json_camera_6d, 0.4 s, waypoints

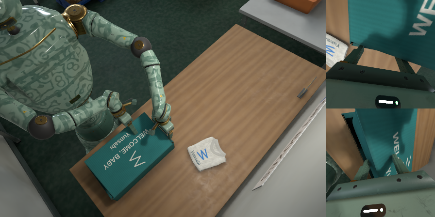R -160 105 1082, 37 70 61, 58 35 -74, 64. L 2 116 1104, 5 51 86, -67 -62 41, 90. Base. Camera 1128, -9 -48 -87
{"right": {"position": [-0.160, 0.105, 1.082], "rotation": [0.729, -0.628, 0.273, 0.577, 0.347, -0.740], "gripper": 0.064}, "left": {"position": [0.002, 0.116, 1.104], "rotation": [-0.742, 0.593, -0.313, -0.669, -0.621, 0.409], "gripper": 0.090}, "base": [0.000, 0.000, 0.000]}

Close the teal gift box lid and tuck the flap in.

{"right": {"position": [-0.158, 0.111, 1.091], "rotation": [0.728, -0.627, 0.276, 0.553, 0.300, -0.778], "gripper": 0.064}, "left": {"position": [0.003, 0.119, 1.111], "rotation": [-0.742, 0.594, -0.312, -0.669, -0.619, 0.413], "gripper": 0.090}, "base": [0.000, 0.000, 0.000]}
